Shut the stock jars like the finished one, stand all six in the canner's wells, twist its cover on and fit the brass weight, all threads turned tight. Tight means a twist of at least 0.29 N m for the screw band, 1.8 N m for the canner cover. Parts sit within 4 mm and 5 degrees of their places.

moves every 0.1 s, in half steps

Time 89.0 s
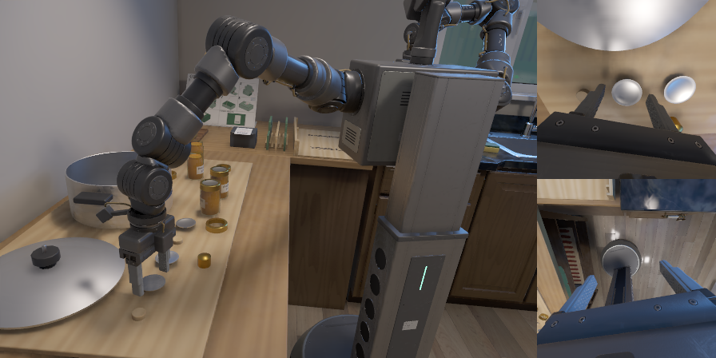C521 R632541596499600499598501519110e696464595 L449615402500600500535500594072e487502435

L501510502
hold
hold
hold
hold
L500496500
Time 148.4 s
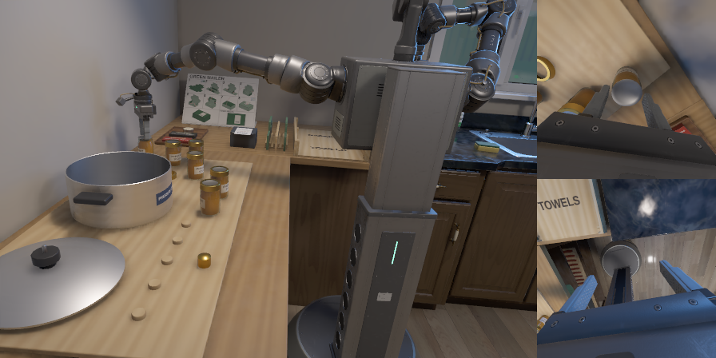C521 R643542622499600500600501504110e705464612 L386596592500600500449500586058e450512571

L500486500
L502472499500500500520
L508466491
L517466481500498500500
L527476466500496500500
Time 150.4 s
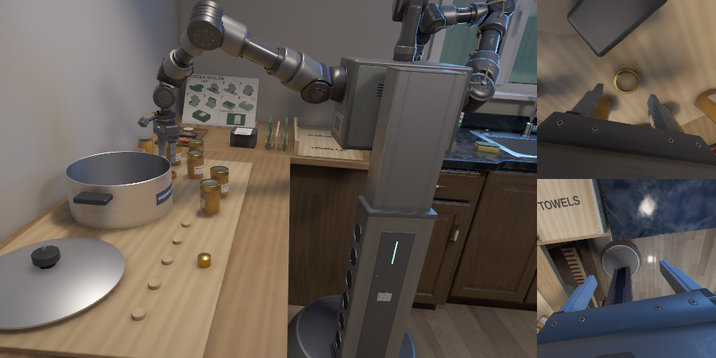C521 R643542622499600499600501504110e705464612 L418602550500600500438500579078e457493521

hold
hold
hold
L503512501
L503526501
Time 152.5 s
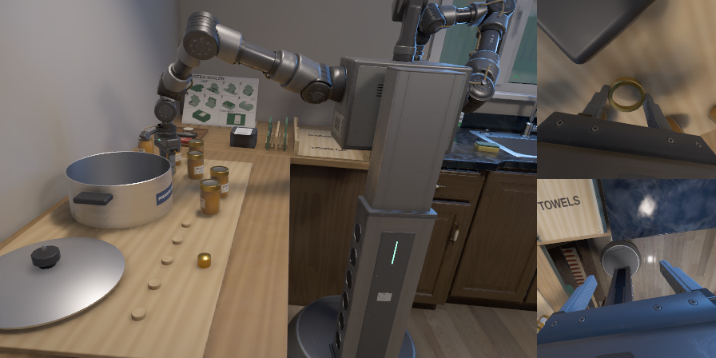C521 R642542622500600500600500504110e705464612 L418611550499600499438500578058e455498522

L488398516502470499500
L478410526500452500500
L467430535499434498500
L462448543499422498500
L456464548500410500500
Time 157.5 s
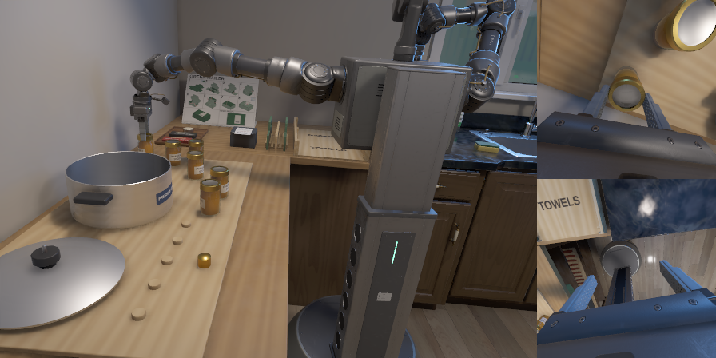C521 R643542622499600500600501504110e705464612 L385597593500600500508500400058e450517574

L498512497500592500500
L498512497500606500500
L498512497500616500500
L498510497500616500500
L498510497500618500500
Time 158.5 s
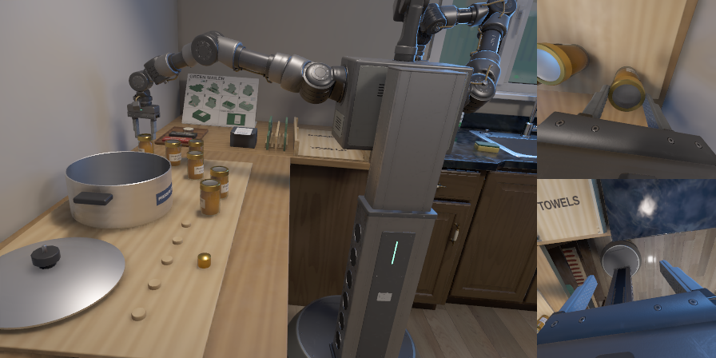C521 R643542622499600500600501504110e705464612 L386598593501600500404501529058e451509573

L496510498500616500500
L496512498501618502500
L497512499501618502500
L497510499501616502500
L496510500502616499500
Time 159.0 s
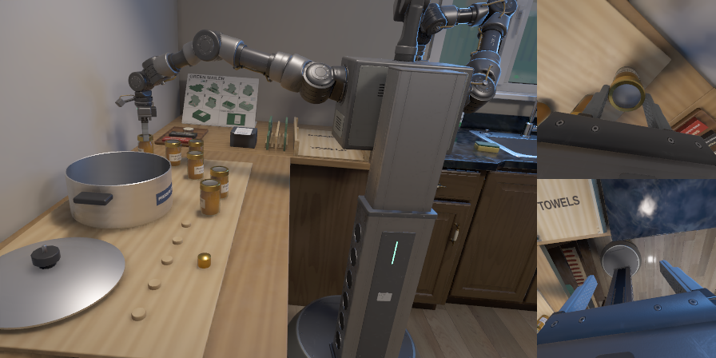C521 R643542622499600500600501504110e705464612 L386598592500600499465501594058e452508574

L496510500502616499500
L497510499500618500500e496522505
L498510501500616500500e495528503
L498510501502616499500e493534500
L498510501502616499500e494528497
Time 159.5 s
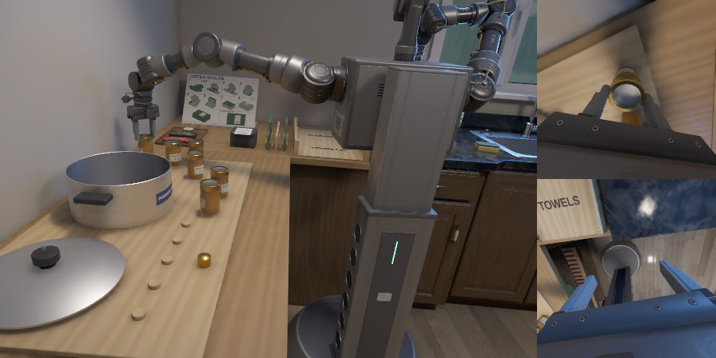C521 R643542622499600500600501504110e705464612 L385598592500600500569500572058e451512575

L498510501502618499500e495518496
L499510503500616500500e498512497
L499510503500618500500e499510494
L499510503501618497500e497508499
L500510500501618497500e497508495
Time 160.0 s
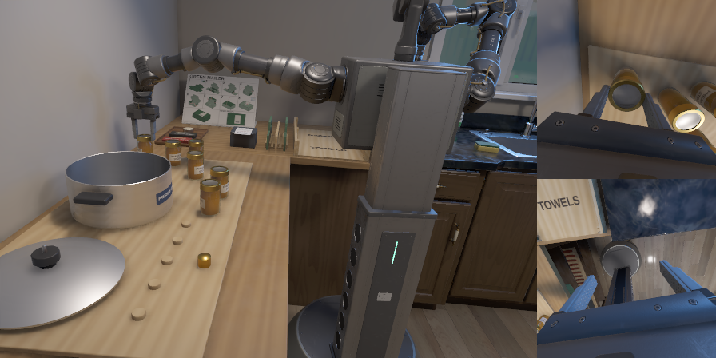C521 R643542622499600500600501504110e705464612 L385598592499600500599500488058e451515575

L501510502501616497500e498506497
L501510502501618497500e497508499
L501508502499614498500e499508498
L503506501500604500500e501502502
L503504501502584499510
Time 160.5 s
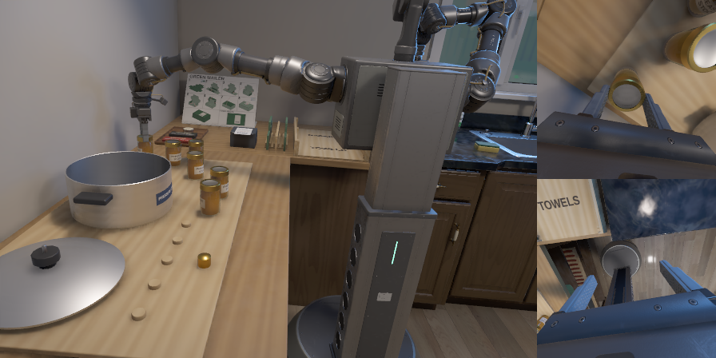C521 R643542622499600500600501504110e705464612 L385598592500600500543500410058e451515575

L503502501499550498507
L502502499499520498500
L500500500500504500500
L502496499500496500500
L503480501500472500500
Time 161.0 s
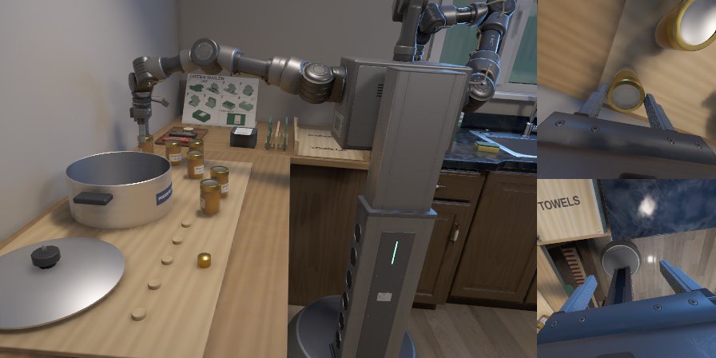C521 R643542622499600500600501504110e705464612 L385599592501600500514500401065e450516574

L501466502500442500500
L501472502500418500500
L502488499500404500479
L502498499500396500500
L498500501498394501500
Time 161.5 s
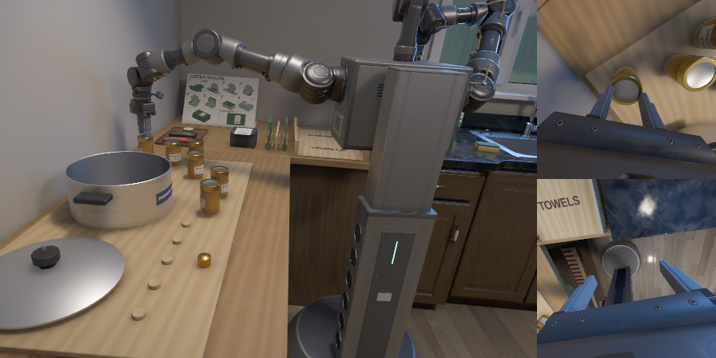C521 R643542622499600500600501504110e705464612 L386594592501600500569500428045e452508575

L498500501498396501500
L500500500500400500500
L502502499500412500500
L502504499500434500500
L500510500500470500500
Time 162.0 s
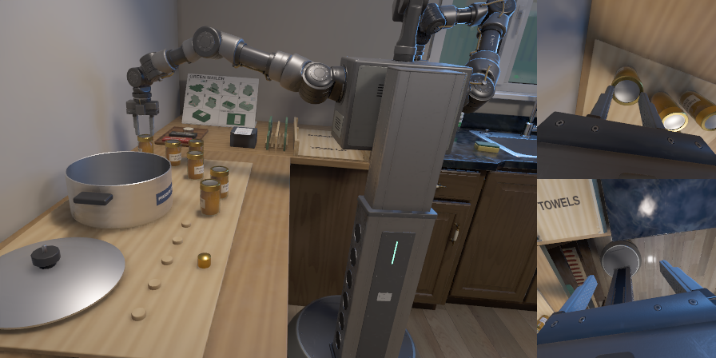C521 R643542622499600500600501504110e705464612 L385594592500600500599500511044e452505574

L498514501500510500500
L497516499500552500500
L497522499499582498500
L496530498501598497500
L495538496500602496500
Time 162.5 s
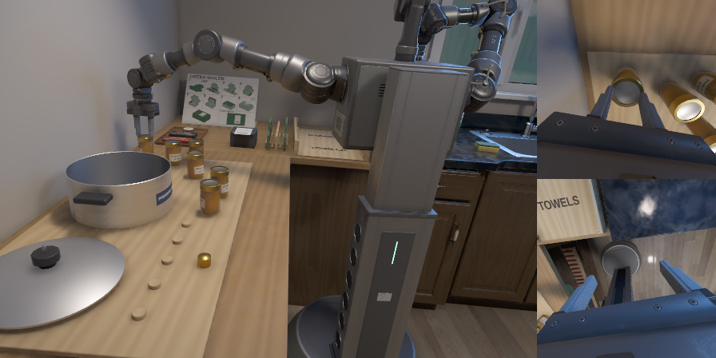C521 R644542622499600500600501504110e705464612 L385595593500600500594500467044e452509574

L494544497500602496500
L493550495500602496500e490548494
L493550495501600495500e492536491
L492550493501598495500e494524494
L492550493500588496500e496522498
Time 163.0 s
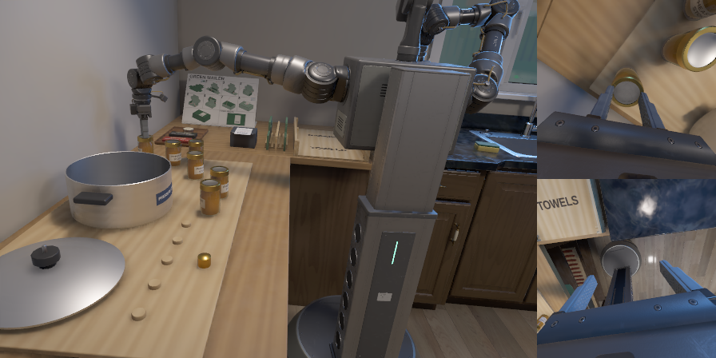C521 R645542622499600500600501504110e705464612 L385596593501600500535500406044e450515573

L492550493500574496500e495526496
L492550493500568496500e496522498
L492550493500566496500e496522498
L492548493501564497500e494530497
L492548493501564497500
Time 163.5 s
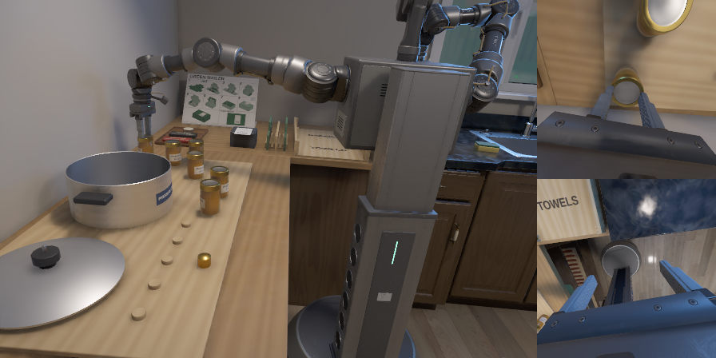C521 R645542622499600500600501504110e705464612 L385596593501600500480500402044e450517573

L492548493500566496500
L492548493500562496500
L493548492500542496500
L489514504499480498500
hold
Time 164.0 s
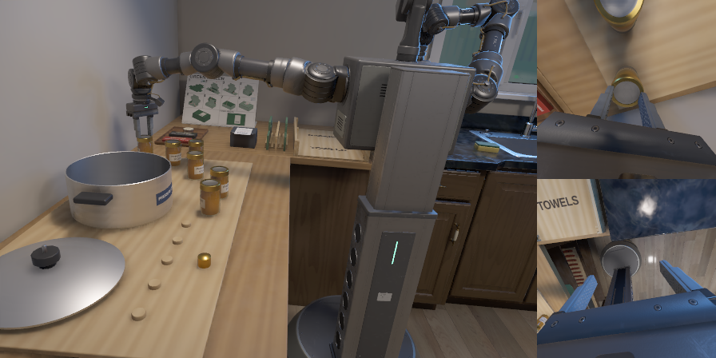C521 R645542622499600500600501504110e705464612 L385596593501600500441500419044e449520571

hold
R498500501
hold
hold
hold
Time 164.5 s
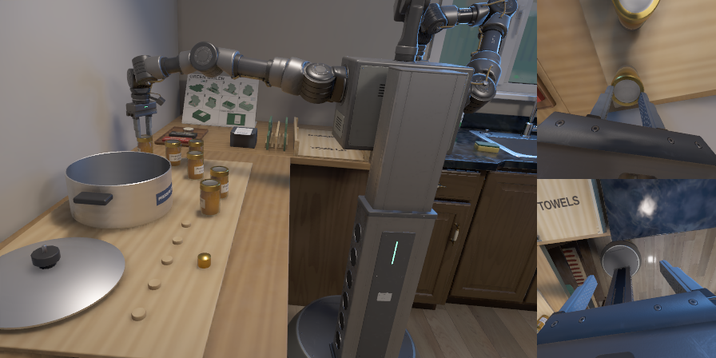C521 R643542622499600500600501504110e705464612 L384596593501600499453500412044e449519572

L496506500501502502500
L498498501
L498488501501500502500
L500476500
L506458499500494500500
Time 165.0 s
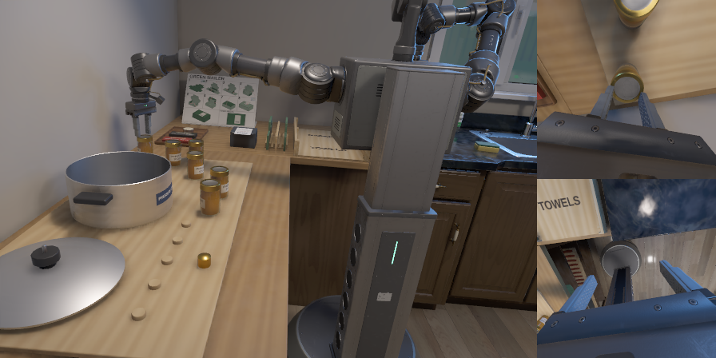C521 R642542622500600499600500504110e705464612 L383594593500600500453500412044e450516572

L511446496500486500534
L511454496500482500500
L509470495500484500500
L503488498500490500500
hold
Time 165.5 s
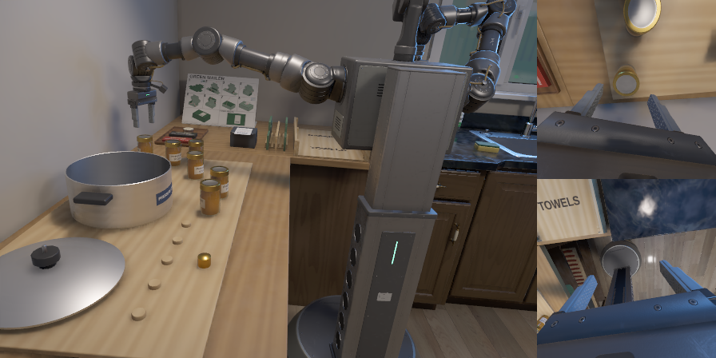C521 R643542622499600500600501504110e705464612 L386584593500600500464500407078e452507573

hold
L502500499
hold
hold
hold
L497514499
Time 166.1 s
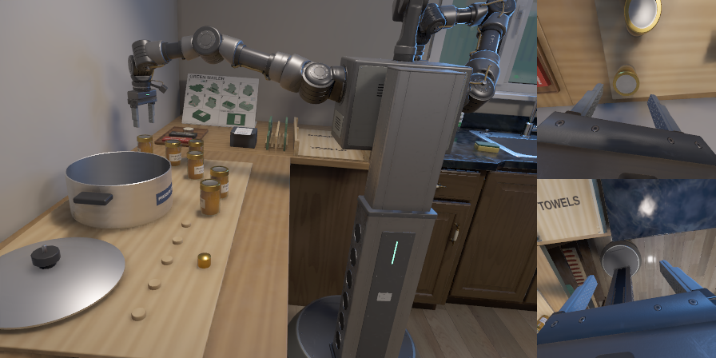C521 R643542622499600500600501504110e705464612 L386584593500600500465500406078e452507573

L496528500
L497546499
L498556501
L500558500
L500546500
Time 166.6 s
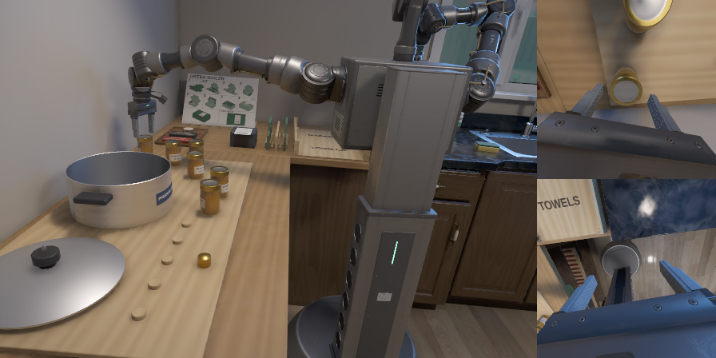C521 R643542622499600500600501504110e705464612 L385595593500600500465500406078e450515574

L500530500500500500500
L500516500500500500468
L500508500
hold
hold
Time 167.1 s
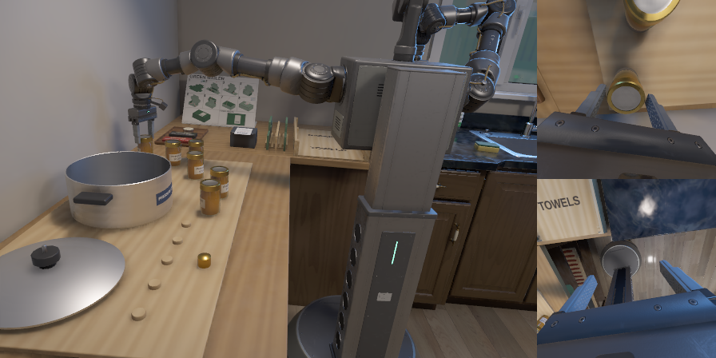C521 R643542622499600500600501504110e705464612 L385600593500600500465500406062e450518574

hold
hold
L500496500
L502482499
L502460499
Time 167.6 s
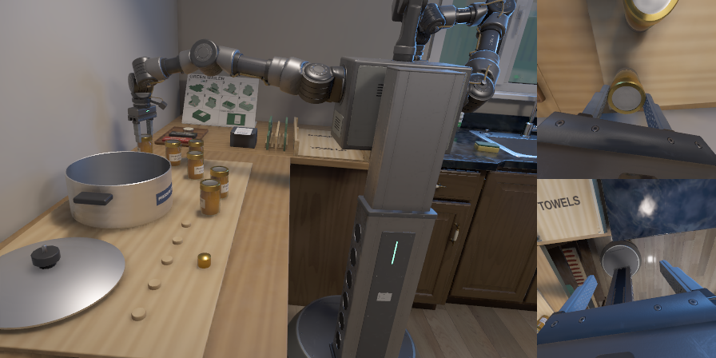C521 R642542622500600499600500504110e705464612 L385598593500600500465500406058e450517574

L503426494500494500500
L505400485500488500500
L510390469500476500500e518412487
L511396452498464501500
L516410433498450501500
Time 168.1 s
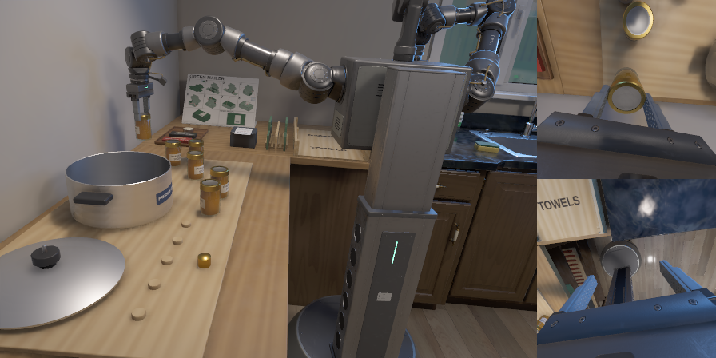C521 R643542622499600499600501504110e705464612 L386577587500600500480500402058e453499571

L519422417500436500500
L522440399500422500500
L523454385499414498500
L527468376499406498500
L526480374500404500500
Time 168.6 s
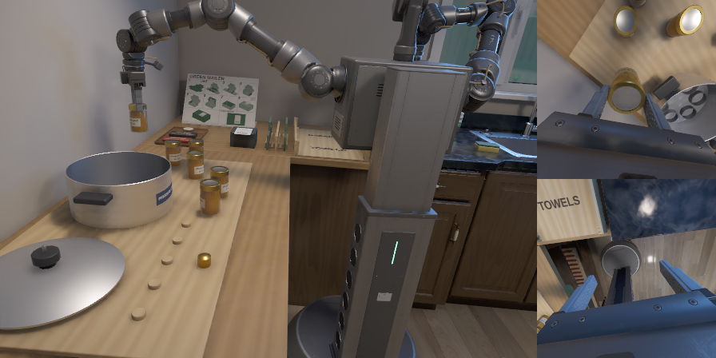C521 R643542622499600499600501504110e705464612 L392562557501600501555500417058e460480560

L528488373498402501500
L528494373497402499500
L526496374499404498500
L525498377500406500500
L526500381498410501500
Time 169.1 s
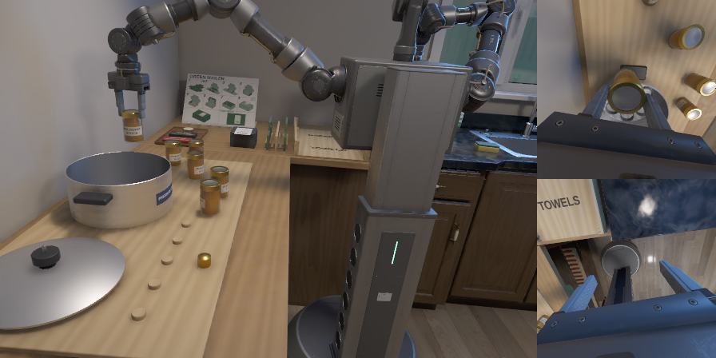C521 R643542622499600499600501504110e705464612 L398561528500600501598500480058e465472543

L523502392497418499500
L518506420499438498500
L511508452500462500500
L504504479498482501500
hold
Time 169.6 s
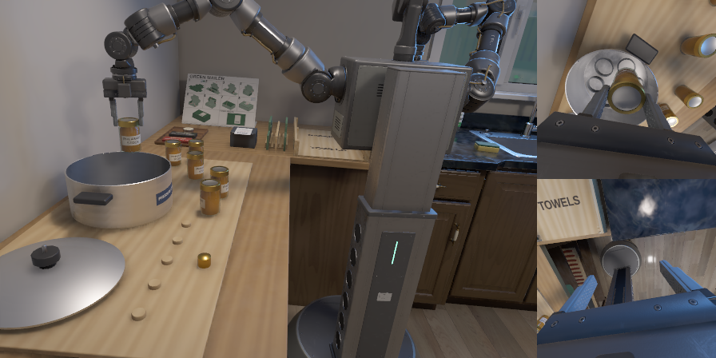C521 R643542622499600500600501504110e705464612 L402564510500600501596499527058e466472532

hold
hold
hold
hold
L502514499
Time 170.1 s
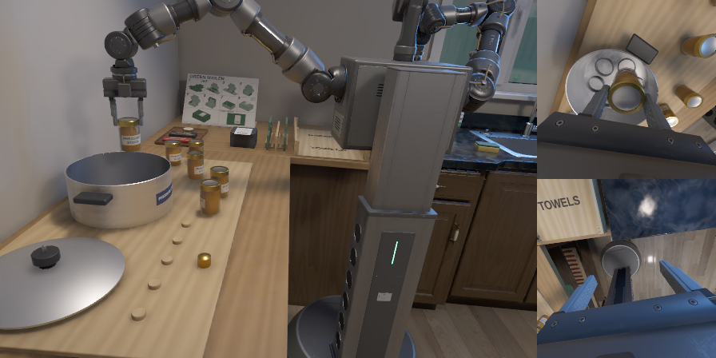C521 R643542622499600500600501504110e705464612 L402563510500600500596500527058e466472532

L502534499
L503564501
L502582499
L502596499
L500596500
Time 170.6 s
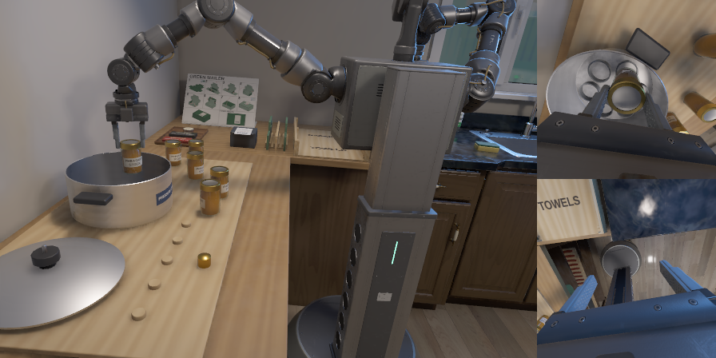C521 R643542622499600500600501504110e705464612 L402580509500600500596500527058e461480532

L501580502
L503558501
L503542501
L503534501
L502524499
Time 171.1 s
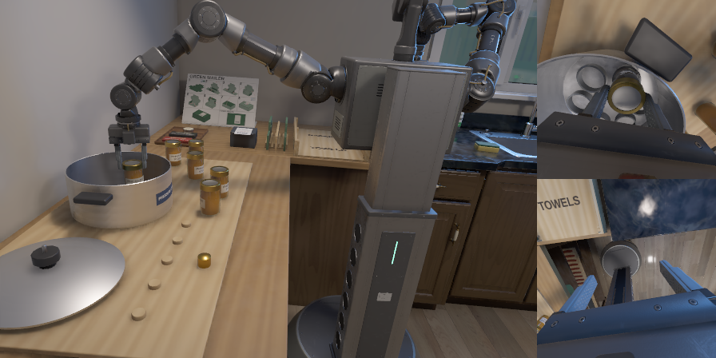C521 R643542622499600500600501504110e705464612 L402597510500600500596500527058e456490531

L502516499
L500506500
hold
hold
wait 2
L502500499500500500510
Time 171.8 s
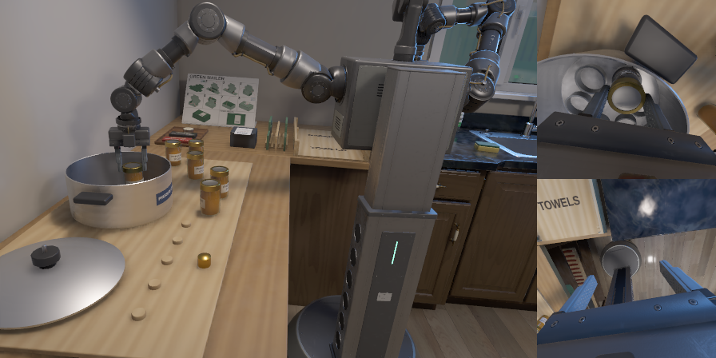C521 R643542622499600500600501504110e705464612 L402599510500600500596500527058e455492531

hold
hold
L500498500
L500496500
L500482500
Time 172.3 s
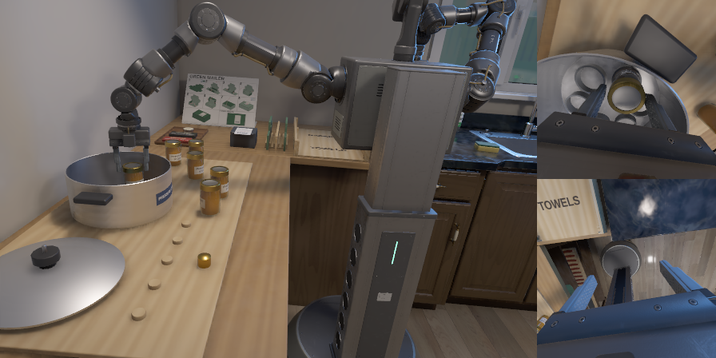C521 R643542622499600500600501504110e705464612 L402599510500600500596500527068e455491531

L500466500
L502442499
L503426501500498500500
L505432516500492500500
L509454539500482500510
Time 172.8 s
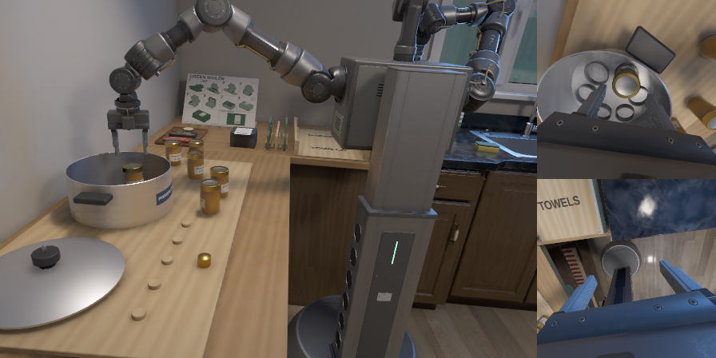C521 R643542622499600500600501504110e705464612 L403585511500600500596500529068e460482532

L513478574500466500500
L516492604502452499500
L520498622502444499500
L523498628500440500500
L524498629500440500500
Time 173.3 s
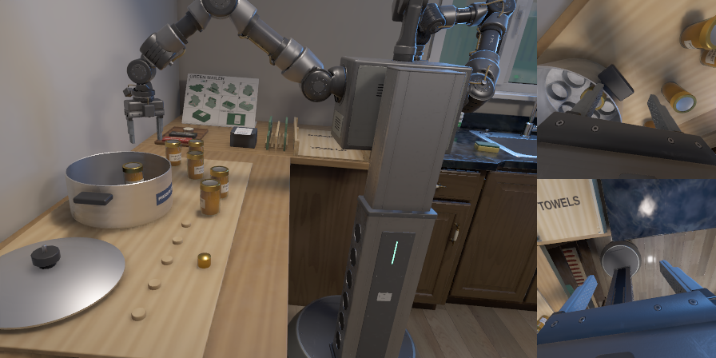C521 R643542622500600500600500504110e705464612 L407582536500600500575500566078e464474542

L524498629500440500500
L524500629500440500500
L523502628502440499500
L520504622502442499500
L519508609502448499500
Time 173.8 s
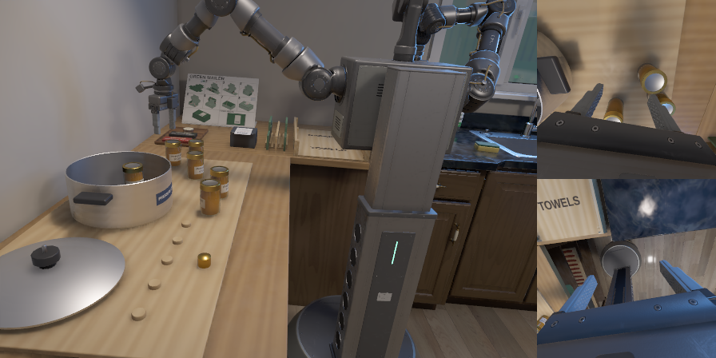C521 R643542622499600500600501504110e705464612 L413582569500600500531500595078e465472553

L516512579500462500500
L509512548500478500500
L503508521502490499500
hold
hold
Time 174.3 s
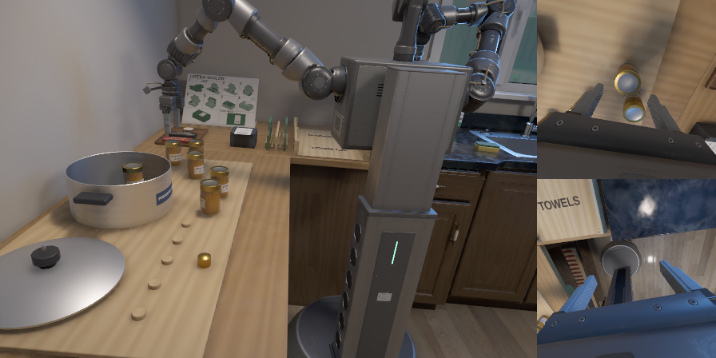C521 R643542622499600500600501504110e705464612 L415584581500600500512500599078e464474557

hold
L501512502498500501500
L500526504
L499546503
L499556503
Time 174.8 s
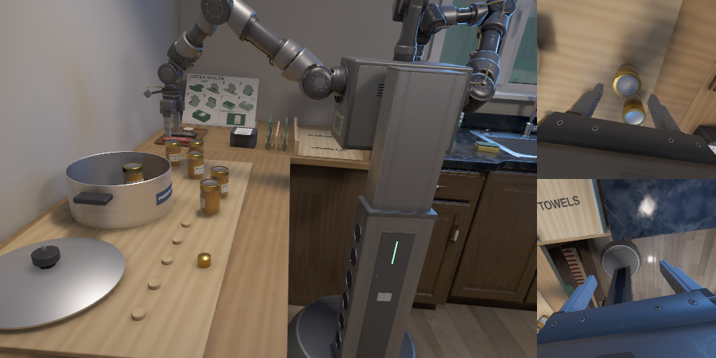C521 R643542622499600500600501504110e705464612 L415589582500600500512500599078e462478558

L500556500
L500544500
L500530500
L501516502500500500468
L502506499
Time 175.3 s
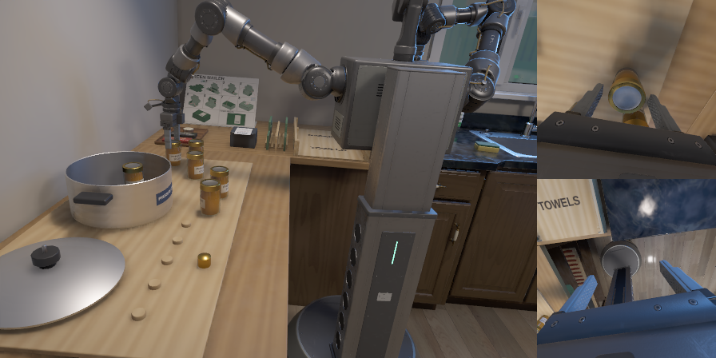C521 R643542622499600500600501504110e705464612 L415600582500600500512500599078e457485559

hold
hold
L500500500
hold
L500496500
L500482500
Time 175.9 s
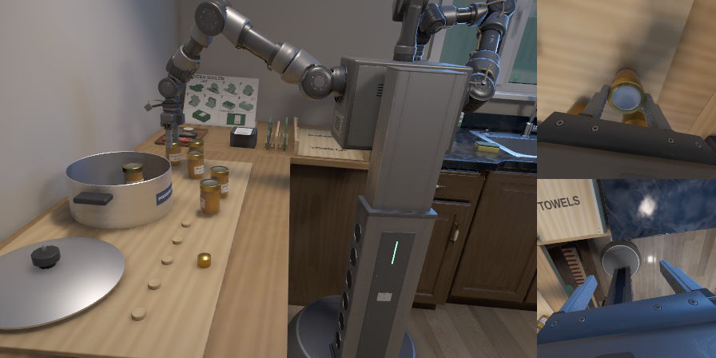C521 R643542622499600500600501504110e705464612 L415600582500600499512501599058e457485559

L500460500e517470502
L500428500e531450501
L502400499
L503390501
L502400496
